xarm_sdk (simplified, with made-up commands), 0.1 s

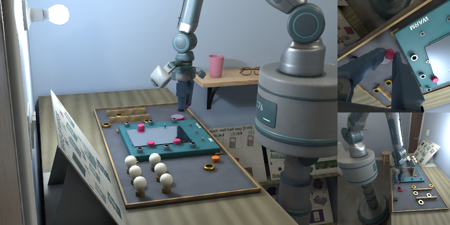R 395 -224 80, 2 3 -100, 75 66 3, 22. Base. Camera 948 1399 663, -28 -90 -34, -96 29 1
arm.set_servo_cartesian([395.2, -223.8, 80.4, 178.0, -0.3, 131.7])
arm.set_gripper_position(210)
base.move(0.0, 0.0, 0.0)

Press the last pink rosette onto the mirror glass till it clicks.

arm.set_servo_cartesian([413.0, -210.7, 82.2, 177.6, 0.2, 112.7])
arm.set_gripper_position(135)
